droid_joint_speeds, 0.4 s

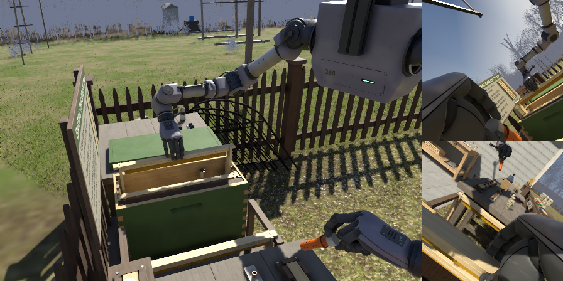R joints 9 48 82 95 -86 -80, 431 -439 171, 3 18 -98, 27 95 18, 21, tips 15 29 124, 22 65 126, 5 65 125, -12 65 121, -31 61 109. L joints 7 43 99 122 -74 -79, 457 245 294, 21 -69 -69, -7 70 -71, 16, tips 15 -31 124, 22 -60 124, 5 -63 125, -12 -43 56, -28 -40 51. Torso joints 606. Base. Camera 956 468 783, -53 -70 -47, -80 61 -1

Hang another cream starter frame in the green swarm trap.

[0.16, -0.34, -0.53, -0.33, -0.02, -0.42, 0.93, 0.000, 0.000, 0.000, 0.000, 0.000, 0.000, 0.000, 0.000, 0.000, 0.000, 0.000, 0.000, 0.000, 0.000, 0.000, 0.00, 0.00, 0.00, 0.00, 0.00, 0.00, 0.99, 0.000, 0.000, 0.000, 0.000, 0.000, 0.000, 0.000, 0.000, 0.000, 0.000, 0.000, 0.000, 0.000, 0.000, 0.000, 0.000, 0.000, 0.000, 0.000]
